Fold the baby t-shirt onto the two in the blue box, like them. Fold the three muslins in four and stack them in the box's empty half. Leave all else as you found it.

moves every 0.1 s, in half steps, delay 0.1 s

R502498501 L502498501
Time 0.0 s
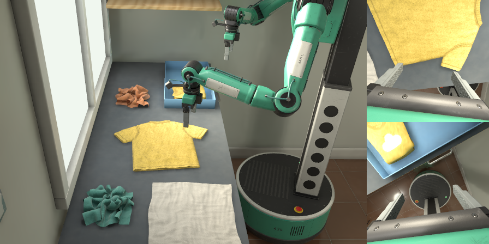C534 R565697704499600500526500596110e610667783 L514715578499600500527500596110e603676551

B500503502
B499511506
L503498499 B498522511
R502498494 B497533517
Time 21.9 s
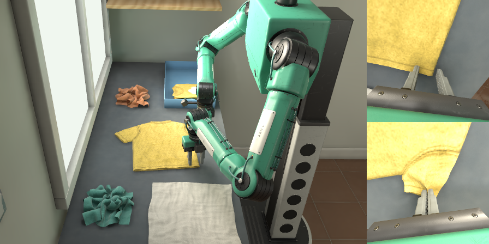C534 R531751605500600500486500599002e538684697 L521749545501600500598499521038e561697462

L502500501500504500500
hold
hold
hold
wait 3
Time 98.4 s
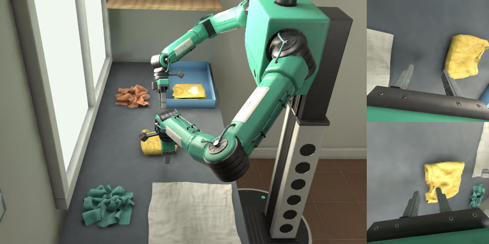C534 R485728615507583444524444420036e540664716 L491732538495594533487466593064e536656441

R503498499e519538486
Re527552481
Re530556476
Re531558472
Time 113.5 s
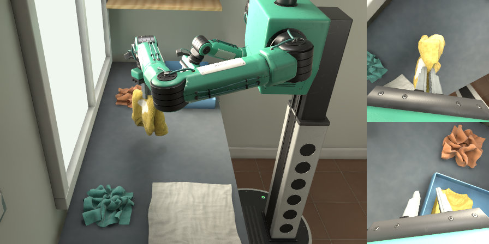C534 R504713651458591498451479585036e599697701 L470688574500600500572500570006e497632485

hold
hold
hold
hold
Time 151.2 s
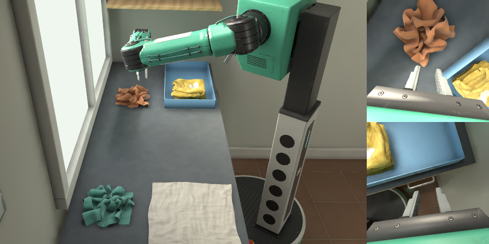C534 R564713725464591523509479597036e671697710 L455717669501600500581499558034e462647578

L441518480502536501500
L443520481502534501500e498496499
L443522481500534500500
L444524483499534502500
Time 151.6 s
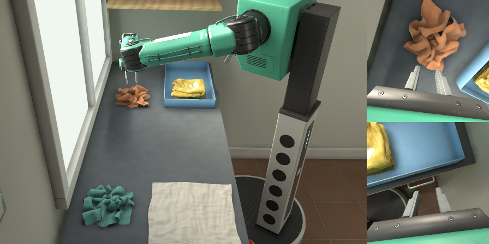C534 R564713725465591523509479597036e671697710 L442721665501600500594499535034e462646576

L447530482499534502500
L449530483500534500500
L453528483500532500500
L472518488502520501500
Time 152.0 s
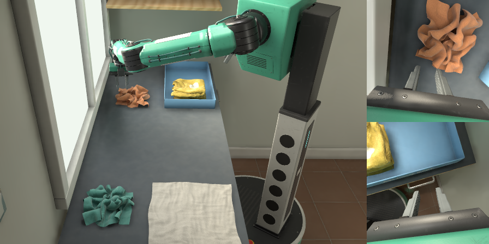C534 R564713725465591523509479597036e671697710 L430728661501600499599499510034e462648578

L492504494502508501500
hold
hold
hold
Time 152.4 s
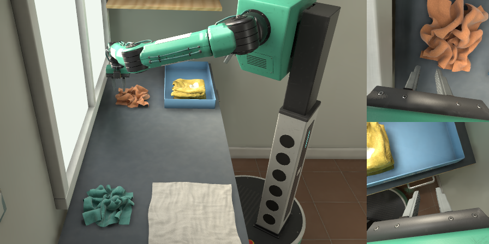C534 R564713725464591523509479597036e671697710 L428730660501600500600499504034e463649578

hold
L502498501
hold
L502498501
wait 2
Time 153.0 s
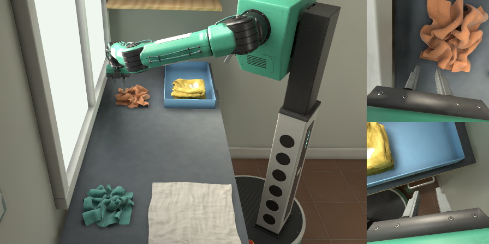C534 R564713725465591523509479597036e671697710 L428730661500600500600500504034e463649578

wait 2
R495500496500498500500
R485504489498496499500
R475506483496492498500
R464508476494490498500
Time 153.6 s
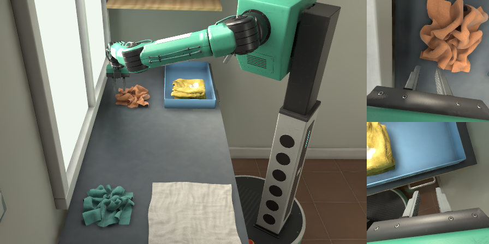C534 R563714725464591522508479597036e669698711 L428730661500600500600500504034e463649578

R454510470495486496500
R444510464495482496500
R435508458495478496500
R427504452498474495500
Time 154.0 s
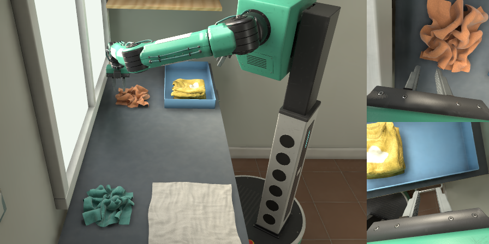C534 R553716719465592515497482598036e658702713 L428730661500600500600500504034e463649578

R422500448500472494500
R420496443501468492500e392510520
R421490441503466493500e388500525
R422484442506466492500e389492523
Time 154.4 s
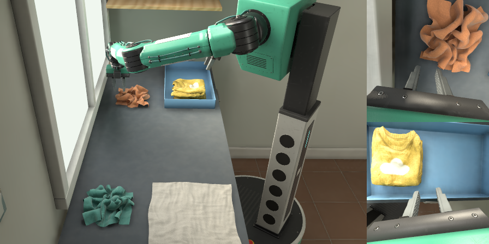C534 R536717707468594508475483596036e637705716 L428730661500600500600500504034e463649578

R426482443510464491500e388484520
R431480447513464490500e390478519
R439478453515468491500e395472519
R446476458516470492500e404466516
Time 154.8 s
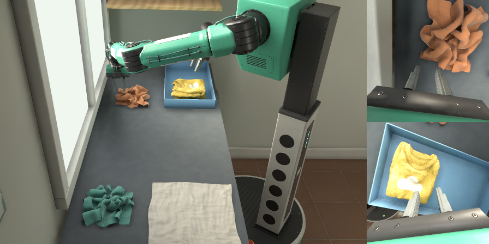C534 R519713695473596507450479584036e612702721 L428730661500600500600500504034e463649578

R454476464516472492500e414464514
R462476471516476492500e424464512
R468480478516480494500e433466509
R474482485515482495500e447470508
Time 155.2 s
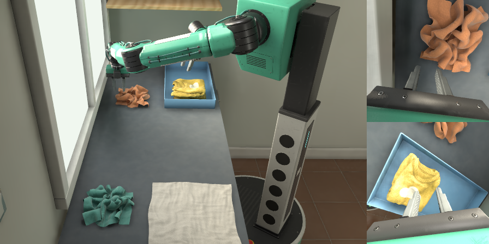C534 R508709687477596515432473569036e593695724 L428730661500600500600500504034e463649578

R483486489510486496500e459476505
R490490494508492497500e472482504
R497494497
R501496498
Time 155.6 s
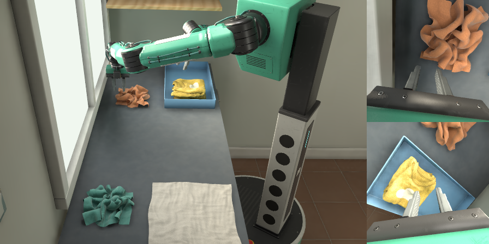C534 R504706685479595521425470559036e584690725 L428730661500600500600500504034e463649578

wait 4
R502498501
R504498502
hold
hold
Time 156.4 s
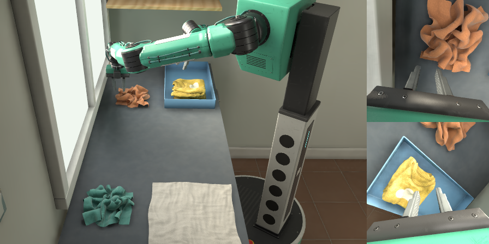C534 R503706685479595521425470558036e584689725 L428730661500600500600500504034e463649578

hold
R496502498500498500500
R482508490501492498500e488500488
R459518479501482498500e475504472
R436532467503472497500e464508457
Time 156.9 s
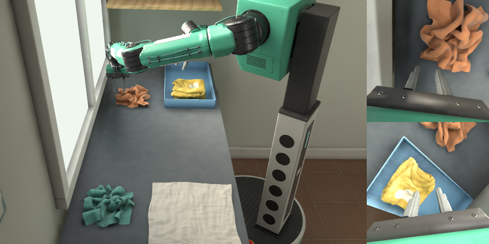C534 R502706684479595521423470556036e583689724 L428730661500600500600500504034e463649578

R421542456504462495500e454510444
R412548446506456496500e448508433
R411550439508452497500e448506426
R418548438508452497500e452502424
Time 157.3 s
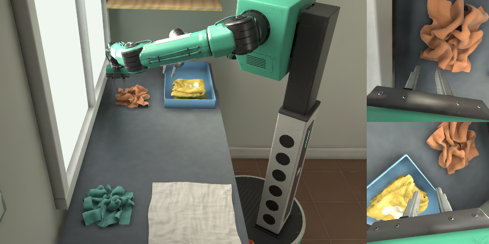C534 R485715675477596518410472533036e573691712 L428730661500600500600500504034e463649578

R431544441508456497500e458500430
R446536452507462499500e466498442
R464524466506472500500e476498458
R484510482504486500500e488498476
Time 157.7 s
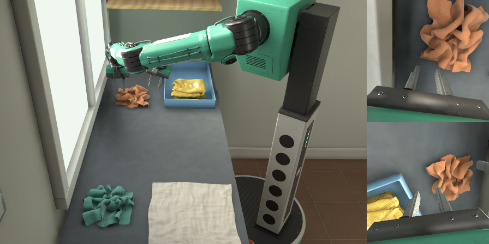C534 R469725663475595516403474501036e564691698 L428730661500600500600499504034e463649578

R496502494502494501500
hold
hold
hold
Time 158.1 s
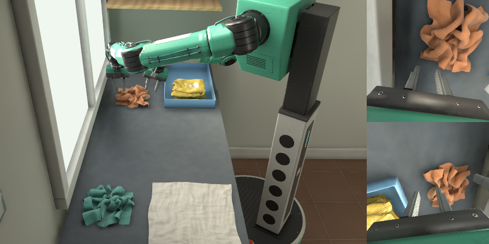C534 R467727660474595516404474494036e563691695 L428730661500600500600500504034e463649578

R500514500498500499496 L500512500498500499497
R496530498496500500500 L497528501499500497500
R494542500494500500500 L495540502500500496500
R492546499494500498500 L493542501500500496500
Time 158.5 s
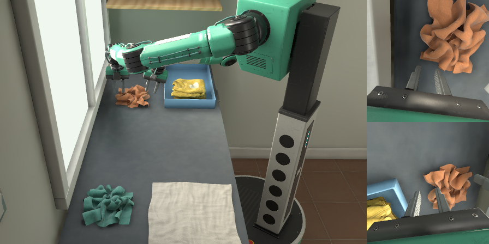C534 R466730660474595515403475494032e563692694 L427733661502600500600498504031e464650580

R492546499494500498500 L497544503500500496500
R494544500 L499540502
R496540500496500498500 L502536501
R496534500496500498500 L502530501e512512524
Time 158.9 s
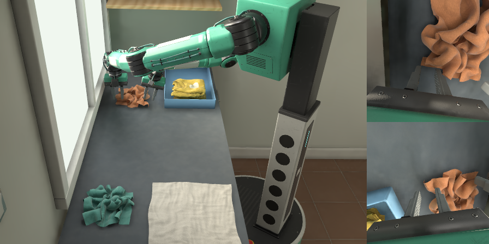C534 R464741660476596511403476495032e563693691 L426743661505600499600495504031e467656585

R497524501 L502522501
R499516502498500499500 L502514501
R500508500
R502500501
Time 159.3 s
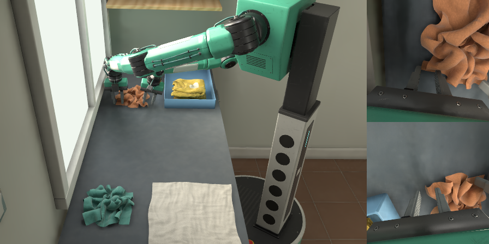C534 R463747660477597509403477495032e563693689 L425749661505600500600495504031e468658588

L503498499
hold
hold
R502500501 L504498500
R502502501500500500495 L504500500500500500496
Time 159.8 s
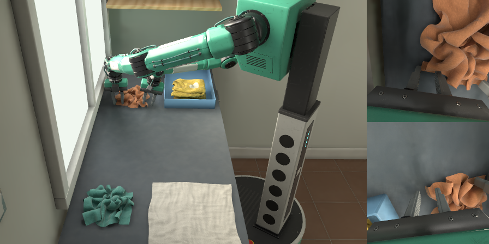C534 R462748660477597509403477495032e563693689 L425749662505600500600495504031e468658588

R500502500 L504502500
R497502501500500500495 L506502500500500500492
R496502500 L509502499
R496504500500500500496 L509502499500500500495
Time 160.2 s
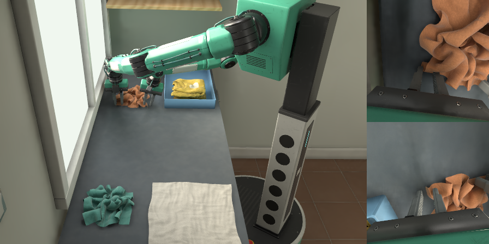C534 R462749660477597509403478496022e562692689 L426750662505600500600495504023e469659589

R497504501 L507502499
R497504501500500500495 L508502501500500500496
R497504501 L509502499
R496504500499500502495 L511502500500500500495
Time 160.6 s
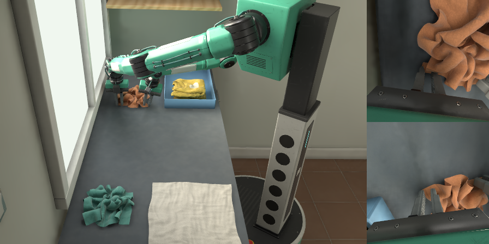C534 R461750660477597509403478495014e561691688 L427750662505600500600495504014e469659588

R496504500
R496502500 L508502501
R496502500500500500497 L508502501
R494502500 L511504500500500500491
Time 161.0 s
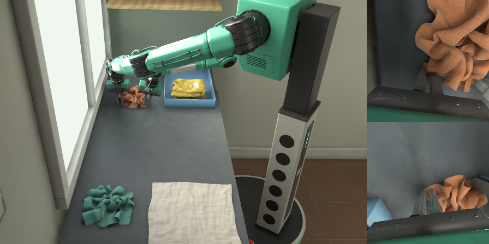C534 R460750660477597509403478495008e560691687 L428750662504600500600496504009e469659587

R496500500499500502495 L511502500
R497500501 L511502500
hold
R501500503
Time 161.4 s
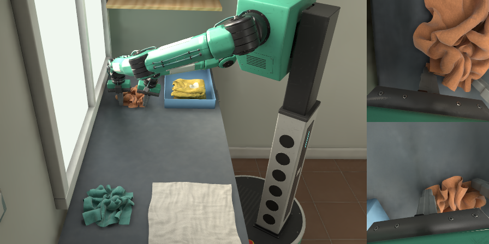C534 R458750660477597509403477495000e559690687 L429750662504600500600496504000e468659587

hold
R502502501
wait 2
R504488500503500499500 L505488498
R508474497 L504472495
R515460489 L502458486
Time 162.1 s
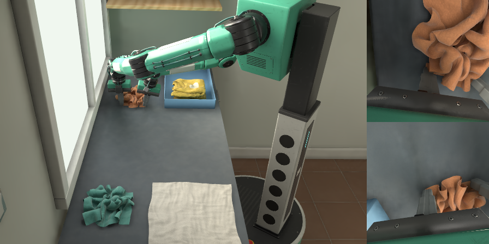C534 R459749660477597509403478495000e559690687 L429750662504600500600496504000e468659586

R526454478 L506452474
R534456466 L508454464
R535466463 L508462460
R525482476 L506478474
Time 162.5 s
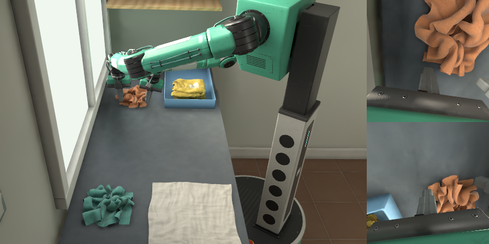C534 R463741655477597510403477495000e561692688 L430741657504600500600496504000e465654577

L503492493
hold
R501498503
hold
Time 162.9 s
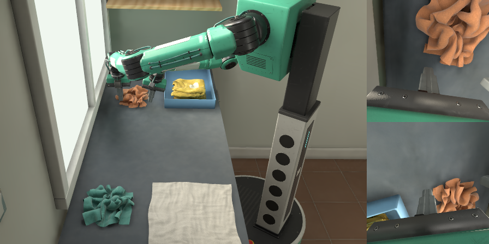C534 R466739652477597510403478495000e563693688 L430739653504600500600496504000e464653573

R503496499502500501500
hold
L504498500
hold
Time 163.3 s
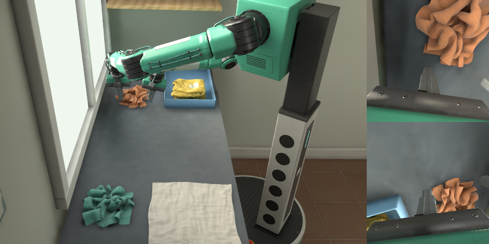C534 R466738652477597511403478495000e562693688 L430738653505600500600495504000e464653573

hold
hold
L503500514499502502534
L505504530500502506500
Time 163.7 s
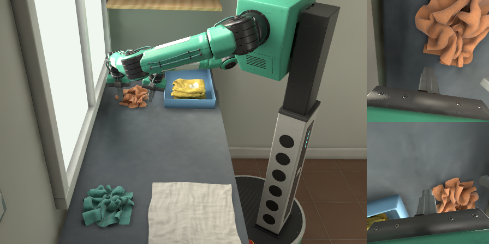C534 R466738652477597511403478495000e562693688 L430739653504600500600496504000e464653572

L508510538500500506500
L508518534500500506500
L508526523e511512535
L506530511e511512526
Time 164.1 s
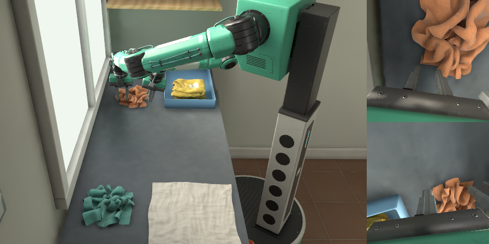C534 R466739652477597511403478495000e562693688 L431742661500600499600500503034e465655579

L505530504
L504528502
L504516502
hold
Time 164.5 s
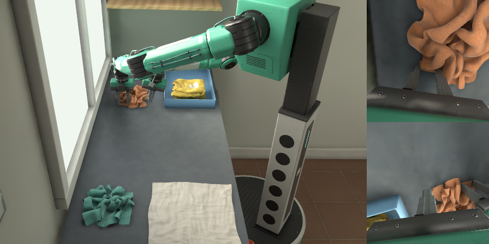C534 R466739652477597511403478495000e562693688 L432749662500600499600500503034e467658583

hold
L503498499
hold
L502500501
L502502501
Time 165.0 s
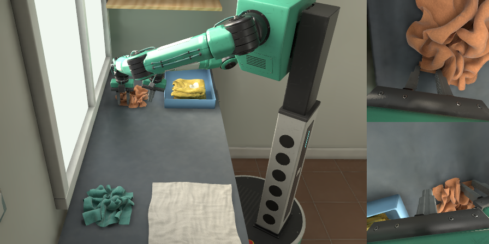C534 R466739652477597511403478495000e562693688 L432749662500600500600500503034e467658583

L504504500
L504504500502500501496
L502504501
L503504499
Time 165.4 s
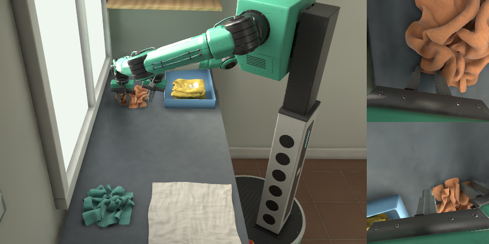C534 R466738652477597511403478495000e562693688 L432751662500600500600500503030e468659584

hold
L503504499498500499496
hold
L503504499499500502496
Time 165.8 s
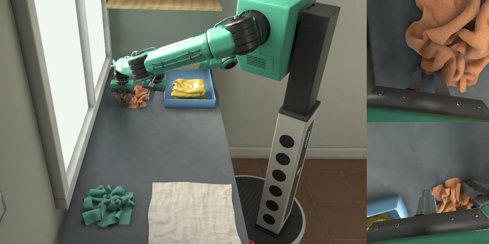C534 R466739652477597511403478495000e562693688 L432751662500600500600500503026e468659584

hold
L503502499500500500496
hold
L503502499498500499495
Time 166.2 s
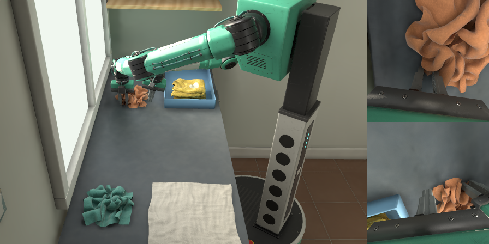C534 R466739652477597511403478495000e562693688 L432751662500600501600500503019e468659584

L503504499
L503504499499500502496
hold
L504502500500500500497
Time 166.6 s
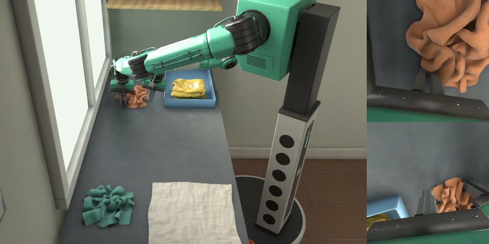C534 R466738652477597511403478495000e562693688 L432751662500600500600500503011e468659584

hold
L503504499500500500497
hold
L503502499
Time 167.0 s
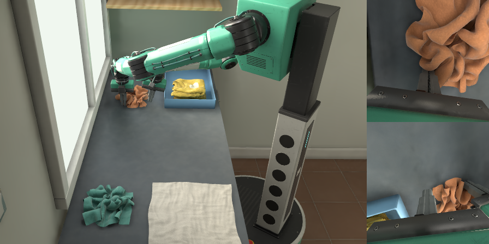C534 R466738652477597511403478495000e562693688 L432751662500600501600500503002e468659584

hold
L503504499
hold
hold
hold
L503502499
hold
L503504499
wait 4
L503502499
hold
L503504499
hold
hold
hold
L503502499
hold
L503504499
hold
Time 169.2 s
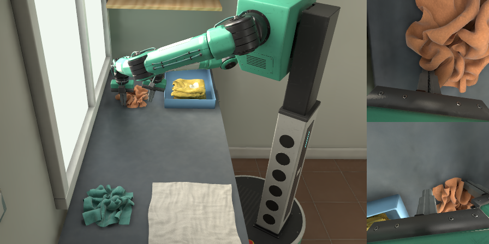C534 R466738652477597511403478495000e562693688 L432751662500600501600500503002e468659584

hold
hold
hold
hold
L503502499
hold
L503504499
hold
hold
hold
hold
L503502499
hold
L503504499
hold
hold
hold
hold
hold
L503502499
hold
L503504499
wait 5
L503502499
hold
L503504499
hold
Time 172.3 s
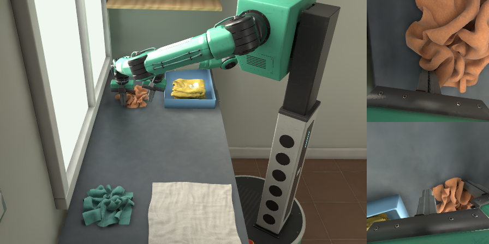C534 R466738652477597511403478495000e562693688 L432751662500600501600500503002e468659584

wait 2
R501500503498500499512 L502494496
R500500504495500496500 L498484495497500501500
R500500506494500493500 L495476491
R499502508494500493500 L493472486
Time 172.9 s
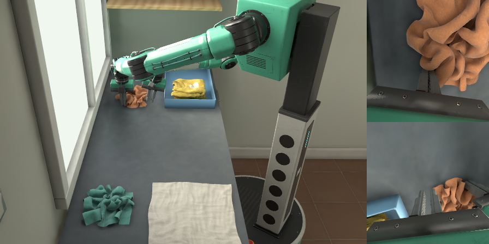C534 R466739653479597509402479495012e562693688 L431749661500600500600500503002e467659583

R497506512493500491500 L489472474
R494508515491500490500 L485474463
R490512518493500491500 L479478452
R487514521493500491500 L477482445
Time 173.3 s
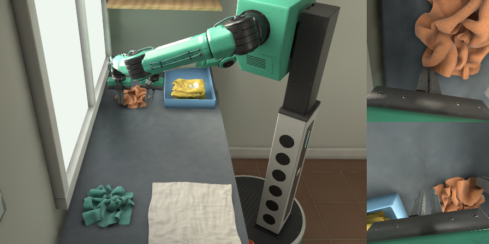C534 R464740655485599504401486496012e559690688 L428744656499600500600501503002e465656577

R486514518495500491500 L479486446
R488510514497500492500 L484490454e494490472
R494504508 L492494473
R500500504498500499500
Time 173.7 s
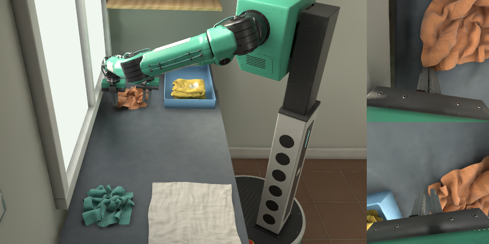C534 R461744659493600500400493496012e555686686 L423741645499600500600501503002e463653567

hold
R504498502
hold
hold
